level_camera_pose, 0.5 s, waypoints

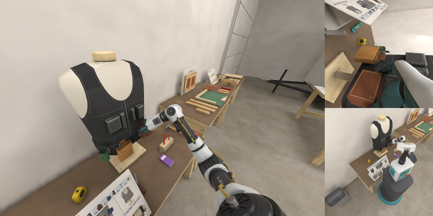R -96 463 533, -52 68 52, -72 -1 -70, 78, tips 14 0 126, 23 93 126, 6 93 126, -10 43 56, -22 42 51. Base. Head -35 30. Camera 816, 0 51 86, 100 0 0
R476616383448568552428499430078t500500500i500500500m500500500r500500500l500500500 B500500500 E500500

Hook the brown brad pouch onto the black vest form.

R473616384439563548437498423063t501521502i499488501m500484498r500499500l501498501 E499500
